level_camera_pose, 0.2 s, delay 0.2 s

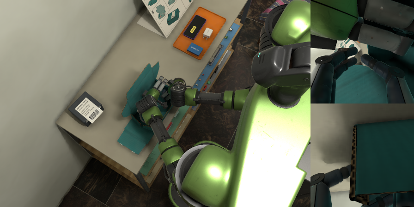R -15 1518 652, -41 88 23, -53 -3 -85, 3, tips 0 -10 125, 12 11 128, -12 11 130. L -39 1443 665, 39 38 84, -44 88 -19, 6, tips 0 6 141, 12 -17 146, -12 -17 147. Base. Camera 2325, -4 93 36, 100 5 0
R496880413459588523447497415003t500500500i500500500m500500500 L490861416539538584456588481006t500500500i500500500m500500500 B500500500

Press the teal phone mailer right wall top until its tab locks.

R496881413460588524447498416000t500513492i500490495m500487492 L491865416540539583457588479051t500545508
